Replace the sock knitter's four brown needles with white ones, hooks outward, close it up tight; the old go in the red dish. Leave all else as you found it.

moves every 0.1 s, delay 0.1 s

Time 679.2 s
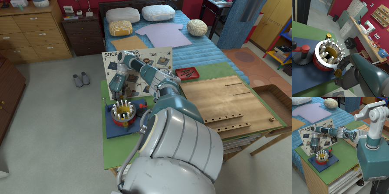C551 R465662385500600500452500413030t515524625i524569625m506569625r490540566l478539559e517596343 E430550

hold
hold
R501500498
R501501497
hold
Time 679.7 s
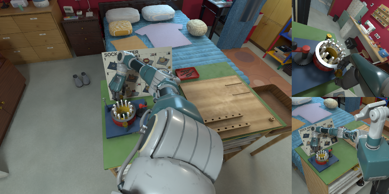C551 R465662385500600500451500413030t515524625i524569625m506569625r490540566l479539559e517597343 E430550

hold
hold
Rt500506500i500495500m500495500
hold
Rt500506500i500495500m500495500
Rt500501500i500495500m500495500
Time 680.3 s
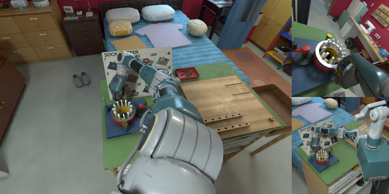C551 R465663385500600500451500413023t515528625i524566625m506566626r490540566l479539559e517597343 E430550

Ri500495500m500499499
Rt500503499i500499500m500498499
Rt501510497i499498499m500496498
Rt501516496i499495498m500493498r500500497l501500497
R501499498500510500500
R501499498500530500500i499494498
R501499498501548500500t501514496m499493497r500500497l501501497
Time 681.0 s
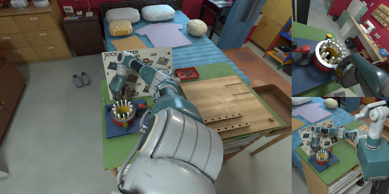C551 R465663385500600500444500417019t515530625i524563625m507564626r490540563l479539557e523598342 E430550

R501498498501555501500t502515496m499492497
R501498499500556501500t502517495i499493498m499491497r500500497
R501498499500556501500t503518494m500490496r500501497l500500498e545508475
R500498499500554501500i498492497l500500498e534514473
R500498499500551501500r500501497l500500498e522520471
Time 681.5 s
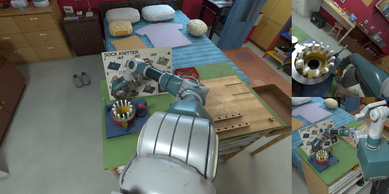C551 R464663385501600500401501487018t514531624i524563625m506565626r490540560l479540554e543600333 E430550

R500498499500549500500l500501498e512523473
R500498499500548500500
R500498499501548500500r500501499
R500498499501538500500
R500498500501520500500
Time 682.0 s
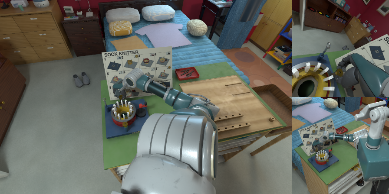C551 R464663385500600500430500571018t515531624i524564625m506565626r490541557l478541551e548615318 E430550

Rr499501499l500501499
R501498500
R501498499500500500500
Rt501512497i499494499m500493498
Rt500503499i500498499m500498499
R501498499500495500500t500499500i500501500m500501500
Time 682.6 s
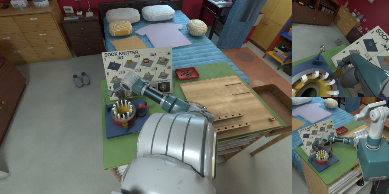C551 R464663385500600500437500578019t516530624i524564625m506565626r490542556l478542551e547616317 E430550

R501498499500477500500t500499500i500501500m500501500e509482514
R501499499501460500500t500498500i500502500m500502500
R501499499501452500500t500498500i500503500m500502500e507465530
R501499499500452500500t499496500i500504500m500504500
R500499499500451500500i499504500
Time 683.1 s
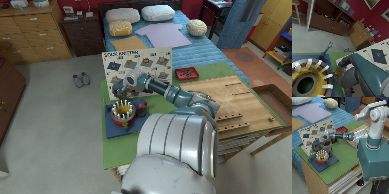C550 R464663385501600500410501543024t516528625i524567625m506567626r490542556l478542551e550606325 E430550

R500499498500449501500i500502500
R500499498500446501500i500499500r501498503l501498502
R500499498500445501500i500499500r501498506l500499503
R500499498500444500500m500499500r500499505l501498506
R500499498500443500500r500500503l500499503
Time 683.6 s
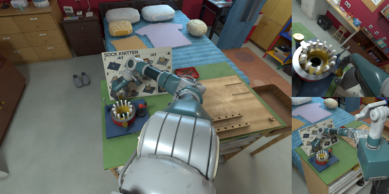C551 R464663385500600501414500449030t515525625i524569625m506570626r490540560l478541553e531599339 E430550

R500497498500453500500r500500502l501498503
R501497498499473500500r500500502l501499503
R502498497r500500502
Rr500500502l500500502
Rr500500502
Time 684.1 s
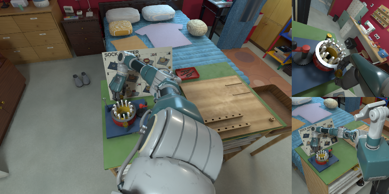C551 R465662385499600500452499412029t515524625i523569625m506569626r490541563l479539558e518596343 E430550

Rr500500502l500500501
hold
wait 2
Rt500502500i500499500m500498500
Rt500506500i500495500m500494500
hold
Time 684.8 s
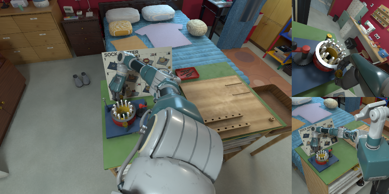C551 R465662385499600500451499413028t515525625i523568625m506568626r490540566l479539559e517597343 E430550

Rt500501500i500495500m500494499
Ri500495500m500494499
Ri500495500m500499499
Rt500504499i500499500m500498499
Rt500512497i499498499m500496498r500500499l500501499
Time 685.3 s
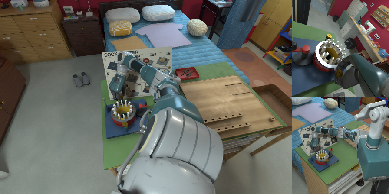C551 R465662385499600500451499413021t515526625i524562626m506563625r490540566l479539559e517597343 E430550

Rt501516496i499496498m500494498r500500497l501500497
R501500498500516500500i499495498
R501500498500537499500t501513497i499494498m499493498r500500497l501500497
R501499498500552500500r500500497l501500497
R501499499500556500500t501515496i499494498m499492497
R501499499500556501500t502517495i499493498m500491496r500500497l500500498
